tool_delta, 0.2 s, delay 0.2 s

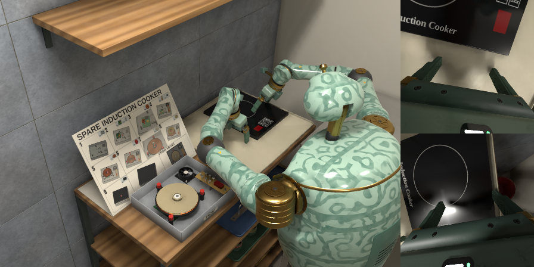R 283 1042 1560, -36 92 17, 61 9 79, 108. L 154 1057 1365, 17 96 21, 76 1 -65, 110. Base. Camera 1079, 1 61 79, 100 -1 0

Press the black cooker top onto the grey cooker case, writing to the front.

R495472511507499500499 L506499507 B500500500
